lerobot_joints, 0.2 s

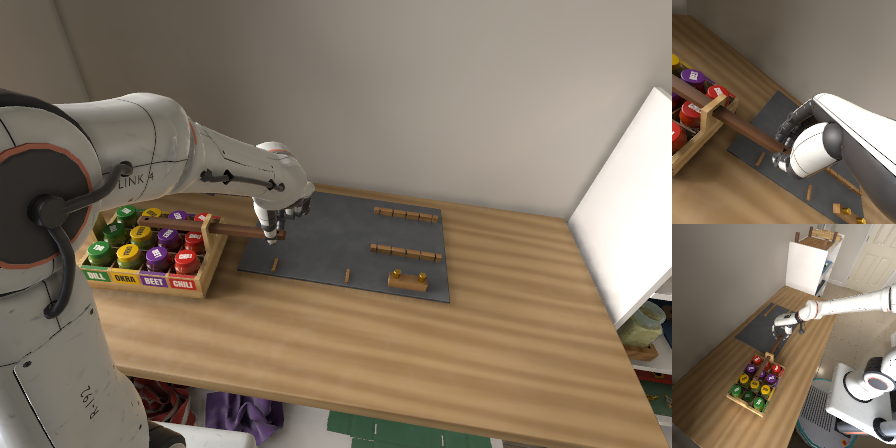R joints 14 1 127 34 22 -55, 579 -57 138, 3 4 -100, 100 4 3, 14, tips 22 48 176, 33 83 177, 9 83 177, -14 60 80, -31 59 72. Torso joints 521. Base. Camera -43 -206 743, 74 2 -67, 9 -99 7
{"j1.pos": 13.9, "j2.pos": 0.6, "j3.pos": 127.3, "j4.pos": 33.9, "j5.pos": 21.9, "j6.pos": -55.2, "grip.pos": 10, "thumb_x.pos": 21.6, "thumb_y.pos": 48.0, "thumb_z.pos": 176.0, "index_x.pos": 33.3, "index_y.pos": 83.4, "index_z.pos": 177.3, "middle_x.pos": 9.4, "middle_y.pos": 82.8, "middle_z.pos": 177.2, "ring_x.pos": -14.4, "ring_y.pos": 60.0, "ring_z.pos": 79.9, "little_x.pos": -31.1, "little_y.pos": 59.3, "little_z.pos": 72.1, "t1.pos": 521.3, "forward.pos": 0.0, "left.pos": 0.0, "turn_left.pos": 0.0}

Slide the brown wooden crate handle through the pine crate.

{"j1.pos": 10.3, "j2.pos": -0.2, "j3.pos": 128.2, "j4.pos": 30.5, "j5.pos": 20.1, "j6.pos": -48.1, "grip.pos": 0, "thumb_x.pos": 24.3, "thumb_y.pos": 77.4, "thumb_z.pos": 165.2, "index_x.pos": 31.2, "index_y.pos": 70.6, "index_z.pos": 172.6, "middle_x.pos": 8.2, "middle_y.pos": 68.0, "middle_z.pos": 170.4, "ring_x.pos": -14.7, "ring_y.pos": 60.4, "ring_z.pos": 79.8, "little_x.pos": -30.6, "little_y.pos": 59.2, "little_z.pos": 71.9, "t1.pos": 521.3, "forward.pos": -0.1, "left.pos": 0.0, "turn_left.pos": 0.0}
